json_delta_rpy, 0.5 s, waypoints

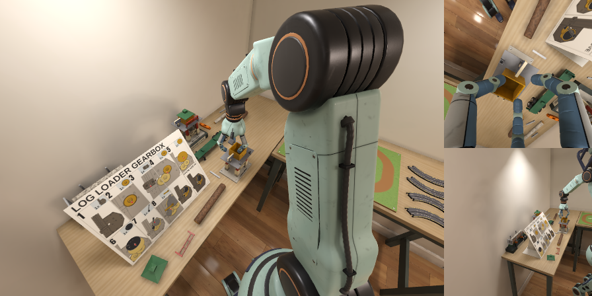R 448 -89 194, -2 -1 -100, 91 42 -3, 51, tips 0 -33 147, 29 17 146, -30 17 146. Base. Camera 41 173 719, 59 -31 -74, -46 -89 0

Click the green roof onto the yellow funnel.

{"arm": {"position": {"x": -31.2, "y": 112.6, "z": -23.1}, "rotation": {"roll": 0.1, "pitch": 0.3, "yaw": 4.1}, "grip": 0.30, "thumb": {"thumb_x": 0.0, "thumb_y": 4.2, "thumb_z": -0.5}, "index": {"index_x": -4.7, "index_y": -2.6, "index_z": -0.3}, "middle": {"middle_x": 5.2, "middle_y": -2.7, "middle_z": -0.3}}}
